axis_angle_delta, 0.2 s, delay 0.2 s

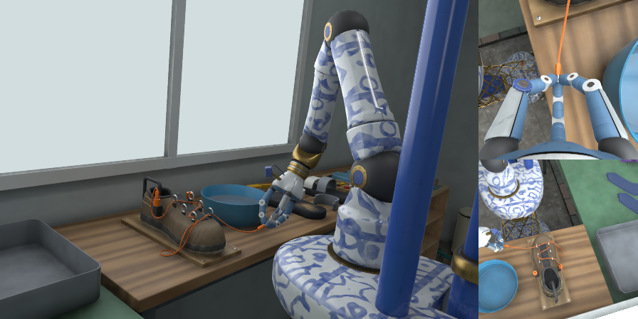R 369 -60 49, 10 50 -86, 74 -62 -27, 2, tips 0 -11 146, 8 5 145, -6 3 144. Base. Camera -271 763 431, 67 -72 -20, -71 -69 9

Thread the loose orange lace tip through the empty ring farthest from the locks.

position: 0.2 0.4 -2.8; rotation: -0.99 -0.13 0.02 0.9; gripper: 0.0; thumb: 0.0 0.1 -0.1; index: -0.1 -0.1 -0.1; middle: 0.0 0.0 -0.1
base: 0.0 0.0 0.0
